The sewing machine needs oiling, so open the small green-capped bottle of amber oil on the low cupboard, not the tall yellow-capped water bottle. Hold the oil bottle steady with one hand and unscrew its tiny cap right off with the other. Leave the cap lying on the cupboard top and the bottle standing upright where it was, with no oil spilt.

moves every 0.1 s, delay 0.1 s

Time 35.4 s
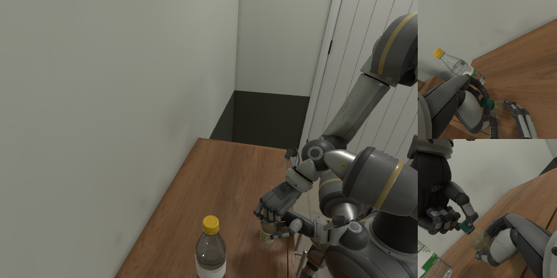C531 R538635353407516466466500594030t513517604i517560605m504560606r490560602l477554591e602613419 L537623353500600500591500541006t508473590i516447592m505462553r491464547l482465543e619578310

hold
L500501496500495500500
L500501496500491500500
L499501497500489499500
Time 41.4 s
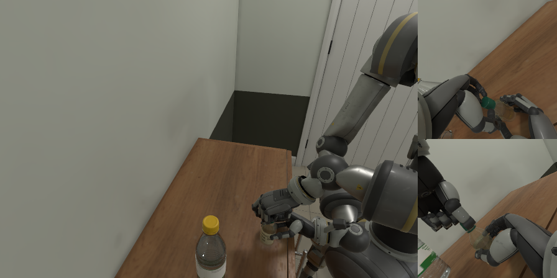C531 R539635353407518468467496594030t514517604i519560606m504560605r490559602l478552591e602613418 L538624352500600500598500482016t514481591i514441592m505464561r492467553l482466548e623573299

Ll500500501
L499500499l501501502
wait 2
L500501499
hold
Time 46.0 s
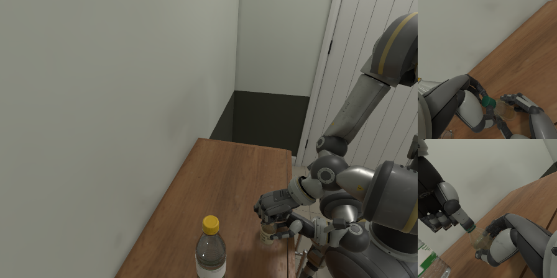C531 R538635353407518468467496594029t514518604i519560606m503560605r491559602l478552591e602613418 L538624352500600500598500482007t514475590i515448591m505464559r492467552l482467548e623573299

Lt504476485i506524483r500500498l500500498
Lt504474481i506526479m500500497r500500498l500500498
L499501500500499500500t505471478i507527476r499500498
L499501500500496500500m500500498r499500498l500500498
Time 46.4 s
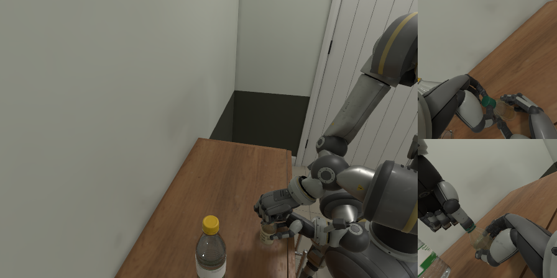C531 R538635353407518468467496594029t514518604i519560606m503560605r491559602l478552591e602613418 L538623352500600500598500482006t514474591i515448592m505464556r492467550l482467546e623573299

L499501500500493500500m500499498r500499498
L499501500500491500500i507528476l500499498
L498501500500490500500
L498501500500490499500
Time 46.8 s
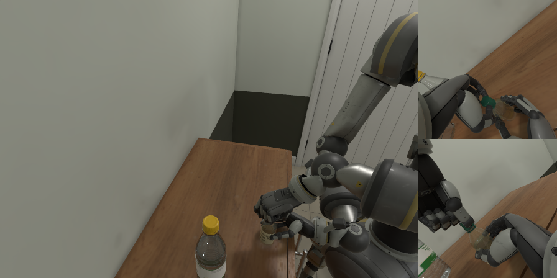C531 R538635353407518468467496594029t514518604i519560606m503560605r491559602l478552591e602613418 L538623352499600500600501493006t513474591i515447592m505463553r492466548l482466544e623574300

R501506501 L499501499500491499500r499499499l500499499
L499501499500491500500
L499501499500490500500
L499501499500490500500
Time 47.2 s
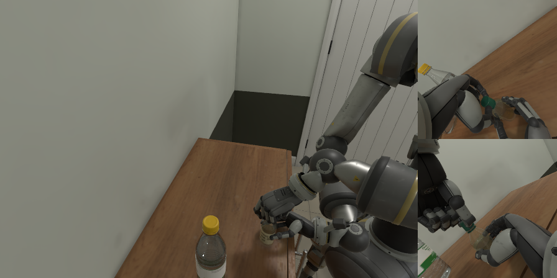C531 R538635353407518468466496594029t513518604i519560606m503560605r491559602l478552591e602613418 L538623352500600500600500506006t511474591i515447592m505463553r491465547l482465543e622575302

Ri498467484m501482493r500491497 L499501499499490500500
L499501499499490500500
L498501499500490499500e496499505
L499501499500491499500
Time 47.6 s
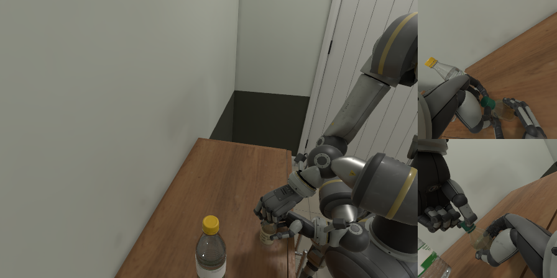C531 R538635353407518467466496594030t513518604i517560606m504560605r491559602l478552591e602613418 L538623352499600500598501521006t509473591i516447592m505463553r491465547l482465542e622577305

L499501499500491500500
L499501499500490500500
L499501498500490500500t512472477r500499500
hold
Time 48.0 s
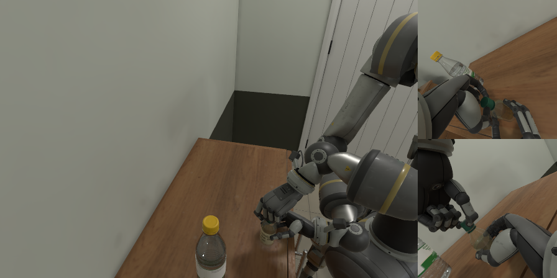C531 R538635353407518467466496594030t513518604i517560606m504560605r491559602l478553591e602613418 L538623352500600500594500533006t507473591i516447592m505463553r491465547l482465542e620577307

hold
L499501498500495499500
L499501498500491499500
L499501499500490500500
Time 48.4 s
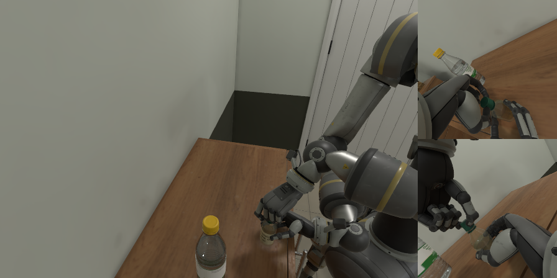C531 R538635353407518467466496594030t513518604i517560606m504560605r491559602l478553591e602613418 L538623352500600500592500539006t507473591i516447592m505463553r491464547l482465542e620578308

L499501498499490500500t515472476
hold
L499501498500497499500
Rt504551469l499499500
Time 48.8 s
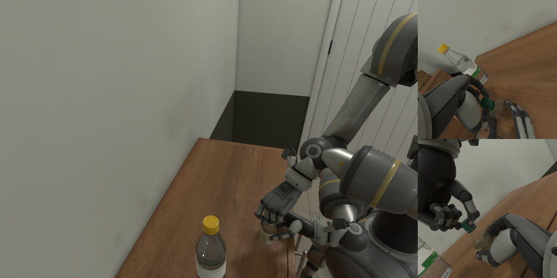C531 R538635353407518467466496594030t512518604i517560606m504560605r491559602l478553591e602613418 L538623352500600500588500548006t506473591i516447592m505463553r491464547l482465542e619578311

hold
L499501498500498500500
L499501498500495500500
L500501498500491500500
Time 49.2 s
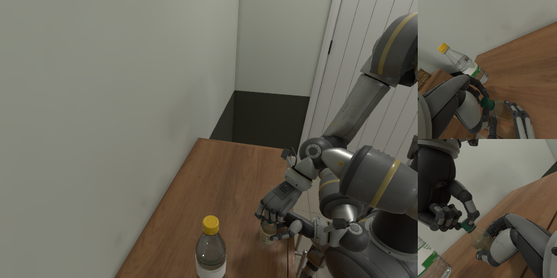C531 R538635353407518467466496594030t512518604i517560606m504560605r491559602l477553592e602613419 L538623352500600500587500550005t506473591i517448592m505463553r491464547l482465542e619578311

L500502498500490500500
L500501498499490500500
L500501498499493499500
hold
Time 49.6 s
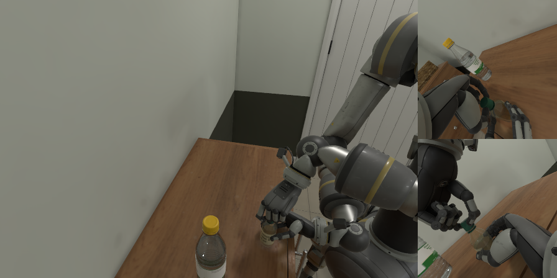C531 R538635353407518467465496594030t512518604i517560606m504560606r491560602l477553592e602613419 L538623352499600500580501559005t505473591i517448592m505463553r491464547l482465542e618579314

hold
Rt506551470l500499500 L500501497500494500500
L500501497500491500500e497498505
L500502498500490500500
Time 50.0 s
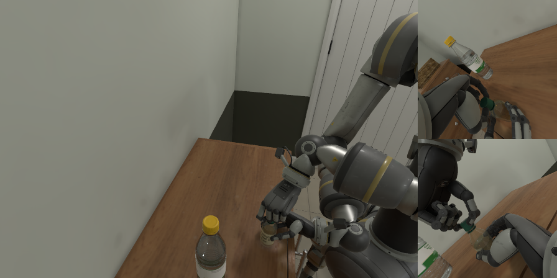C531 R538635353407518466465496594030t512517604i517560606m504560606r491560602l477554592e602613419 L538623352500600500577500563005t505473590i517448592m505463553r491464547l482465542e617579315

L500502497500490500500e495495506
L500501497500492499500
hold
hold
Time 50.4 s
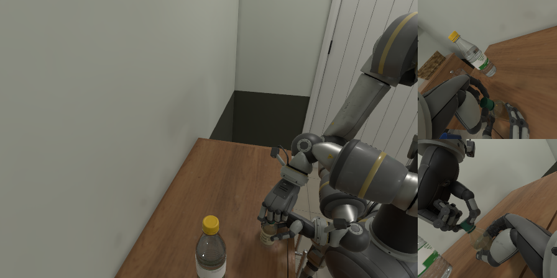C531 R539635353407518466465496594030t512517604i517560606m504560606r491560602l477554592e602613418 L538623352500600500571500571005t504472590i517448592m505463553r491464547l482465542e616577317

hold
L501502497499495500500e497498501
L501502497499491500500
L500502497500489499500e495495506
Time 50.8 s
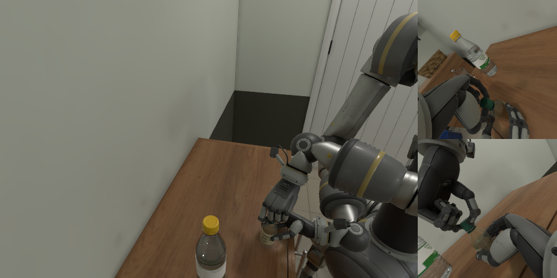C531 R539635352408518466465496594030t512517604i517559606m504560606r491560602l477554592e602613419 L538623352499600500568501573005t504472590i517448592m505463553r491464547l482465542e615577317

L500502497500489499500
Rt507551469i500468485r500491497
hold
hold
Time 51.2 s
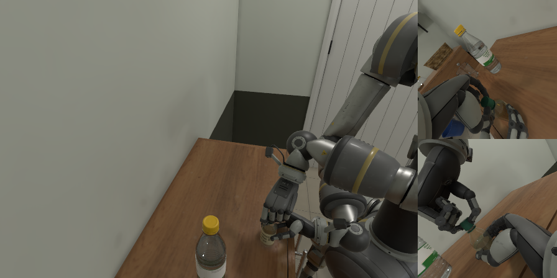C531 R538635353407518467466496594030t513517604i517560606m504560606r491559602l477553592e602613418 L538623352500600500560500580006t513473591i516447592m505463553r491464547l482465542e614576320

L499502499500499500500t507472478i508528478
Ri500467485r500493498
Lt501477486i506522485e499497499
Lt498492496i501509496
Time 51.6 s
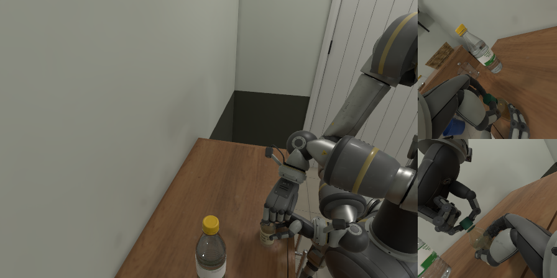C531 R538635353407518468466496594030t515517604i517560606m504559605r491558601l477553592e602613418 L538623352500600500559501581006t523473590i515447591m505463553r491464547l482465542e614576320

L499502499t498500500i500499500e498495498
Lt498500500e498496498
Lt499500499i500498500
Lt500500499i500498500
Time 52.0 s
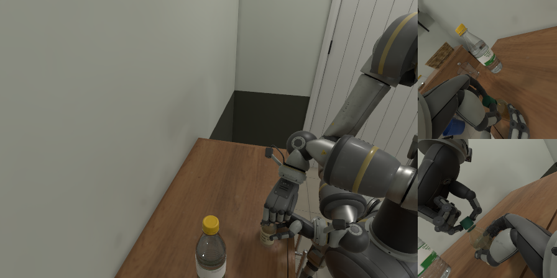C531 R538635353407518468466496594029t515517604i518559606m504559605r491558601l477553592e602613418 L538623351500600500559500581009t521476591i515447592m505463553r491464547l482465542e613574319

Lt500502499i500496500
Lt497507500i499493500m500501503r500500501l500501502
Lt494510500i499491500m500500505r500501503l500502504
Lt492509500i499494500m500501506r500503504l500501503
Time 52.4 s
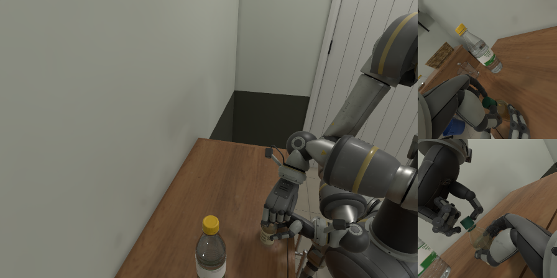C531 R538635353407518468467496594029t515517604i518559606m504559605r491558601l477553592e602613418 L538623351500600500559501581016t520481590i514441592m505463555r491464548l482466543e613574319

Lt495504500m500500505r500501505l501501505
Rt503551469l500501500 Lt498499500m500500504
L500500501500503500500r500500503
L499500502500520500500t500498500r500500502
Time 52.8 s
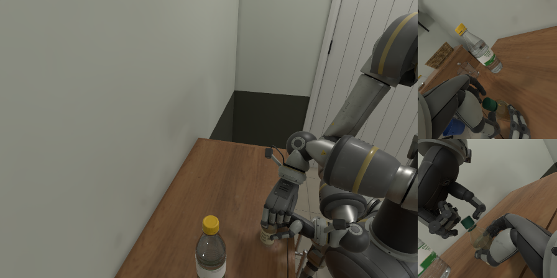C531 R538635353407518468467496594029t515517604i518559606m504559605r491558601l477553592e602613418 L538623351500600500560500580023t513486591i514437592m505463561r492466553l482467549e613574319

Rr500494499l500499500 L499499503500538499500m500500501l500500501
L499499501500546499500t500499500r500500501e513491463
L499500500501548500500r500500501
L499501500501548500500
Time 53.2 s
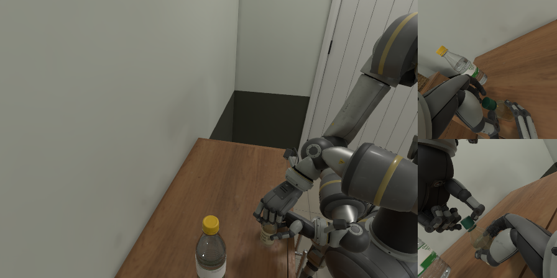C531 R539635353407518468467496594029t514517604i518559606m504559605r490558602l477552592e602613418 L538623352500600499593500536022t513484590i514437592m505463562r492466555l482467550e617572308

L499500500501547500500e509485476
L499500499501543500500
L499500499501539500500
L499500500500537500500
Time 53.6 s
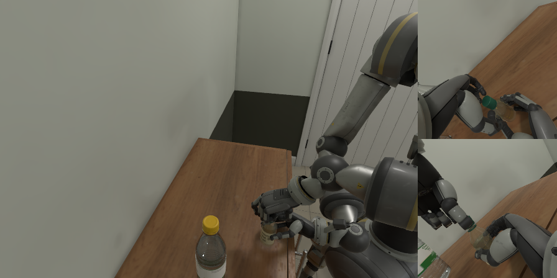C531 R539635353407518468467496594029t514517604i518559606m504559605r490558602l477552592e602613418 L538623352500600500595500468022t513484590i514437592m505463562r492466555l482467550e621566297

L498500499500535500500
L498500500500534500500
L499500501501524500500
L500501501501511500500
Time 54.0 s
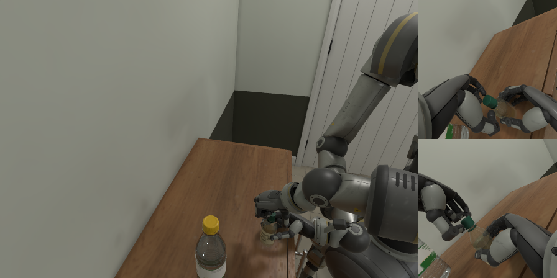C531 R538635353407518468467496594029t514517604i518559606m504559605r490558602l477552592e602613418 L537623352500600500567500426022t513484590i514437592m505463562r492466555l482467550e619564298

hold
hold
L500502501
Lt500499500i500502500
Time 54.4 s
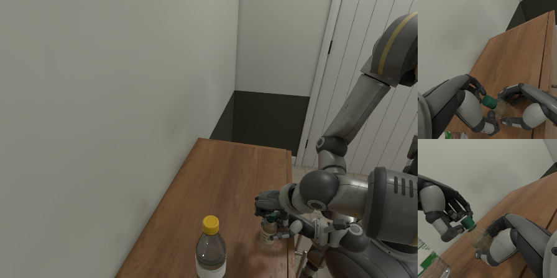C531 R538635353407518468467496594029t514517604i518559606m504559605r490558602l477552592e602613418 L537623352500600500564500423022t513484590i514437592m505463562r492466555l482467550e619565299

L500502500t501495500i501505500
L500501500
Rt502551469r500493498l500501500 Li501505500
Lt500498500i500505500
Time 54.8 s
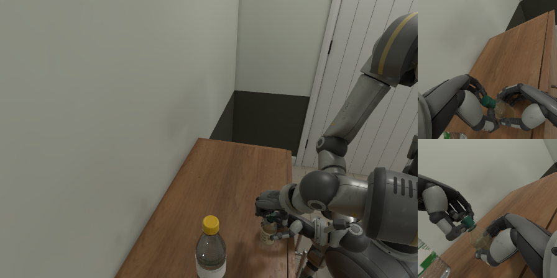C531 R539635353407518468467496594029t514517604i518559606m504559605r490558602l477552592e602613418 L538623353500600500564500423015t514480591i514441592m505463562r492466555l482467550e619565299

Li500505500
Lt500498500i500505500
Rl500499500 Lt500497500i500505500
Lt500496500i500503500
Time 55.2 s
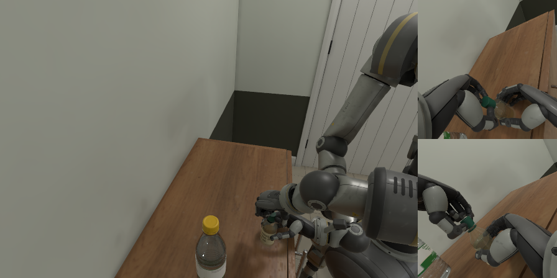C531 R539635353407518468467496594029t514517604i518559606m504559605r490558602l477553592e602613418 L538623353500600500564500423010t514478591i515447592m505463562r492466555l482467550e619565299

Lt500500499i500501499
Lt500498499i501504498m500500499r500500499
Lt501494497i502507496m500500497r500500497l501500498
Lt501492497i502508496
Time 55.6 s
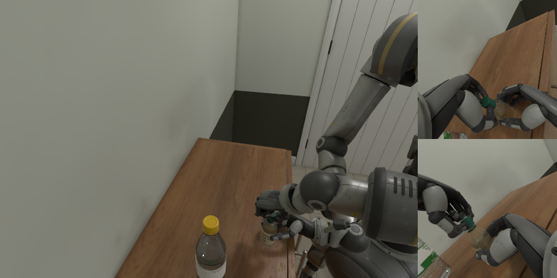C531 R539635353407518468467496594029t513517604i518559606m504559605r490558602l477553592e602613418 L538623353500600500564500423009t514477590i515448592m505463562r492466555l482467550e619565299

Lm500500497
Lt501492497i501509496m500500497r500500498l501500498
Lr500500498
Lm500500497r500500498l500500498
